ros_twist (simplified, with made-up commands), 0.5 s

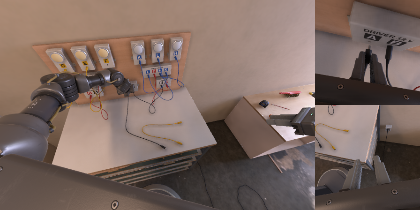R 487 -389 333, 44 48 -76, 74 -67 1, 25. L 707 373 122, 52 24 -82, 42 -91 0, 11. Base. Head 12 50. Camera 126 16 745, 63 14 -77, 21 -98 0

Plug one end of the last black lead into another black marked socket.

right_twist: {linear: {x: 0.000, y: 0.000, z: 0.000}, angular: {x: 0.00, y: 0.00, z: 0.00}}
right_gripper: {position: 0.025}
left_twist: {linear: {x: 0.020, y: 0.010, z: -0.001}, angular: {x: 0.00, y: 0.00, z: 0.00}}
left_gripper: {position: 0.000}
cmd_vel: {linear: {x: 0.000, y: 0.000}, angular: {z: 0.000}}
head: {pan: 0.00, tilt: 0.00}
